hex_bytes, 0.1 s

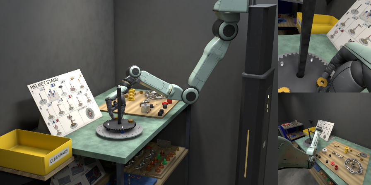R -119 697 2009, 9 94 -34, -93 -4 -36, 9, tips 18 36 148, 21 76 150, 8 53 77, -14 50 68. Camera 763, 0 27 96, 100 0 0

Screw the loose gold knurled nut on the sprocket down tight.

8017FA8007757E4991FFF8027F380180080F801800800800800800800
